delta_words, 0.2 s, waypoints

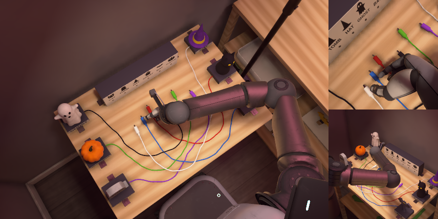R -42 980 269, -76 63 -13, 49 70 52, 10, tips 12 23 104, 13 55 105, 5 37 63, -9 34 56. Base. Camera 1064, 1 96 29, 100 -1 0

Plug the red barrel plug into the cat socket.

R down 22 open 1t500500500i500501500m500500500r500500499 B500500500
